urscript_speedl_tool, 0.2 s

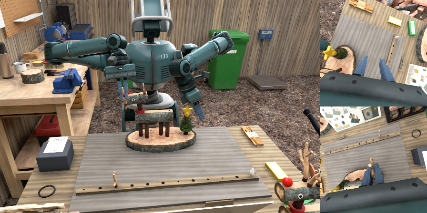R -136 404 870, 13 91 -39, -99 9 -12, 7. L 159 470 858, 42 91 3, 20 -6 -98, 35. Base. Camera 1556, 0 46 89, 100 -1 0

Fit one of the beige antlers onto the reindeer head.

speedl(in_tool([-0.103, -0.133, -0.160, 0.06, 0.02, 0.05]), a=5) # right
rq_move(255) # right
speedl(in_tool([0.087, 0.101, 0.165, -0.50, -0.07, 1.21]), a=5) # left
rq_move(174) # left
set_base([0.000, 0.000, 0.00])
